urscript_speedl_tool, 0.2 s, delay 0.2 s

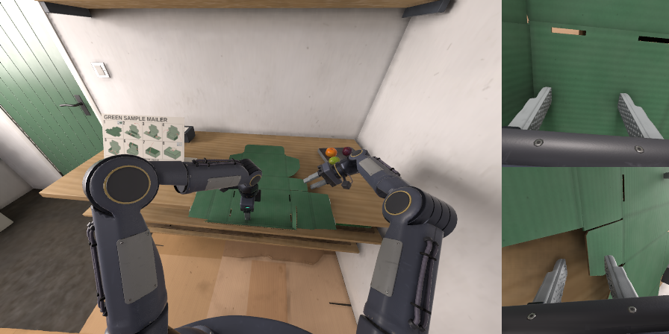R 275 528 561, -70 70 16, -71 -70 -3, 45. L -3 549 440, 1 98 19, 9 -19 98, 80. Base. Camera 1415, 1 61 79, 100 -1 0

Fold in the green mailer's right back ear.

speedl(in_tool([-0.002, 0.038, 0.044, 0.00, 0.00, 0.00]), a=5) # right
rq_move(150) # right
speedl(in_tool([0.000, 0.000, 0.000, 0.00, 0.00, 0.00]), a=5) # left
rq_move(69) # left
set_base([0.000, 0.000, 0.00])
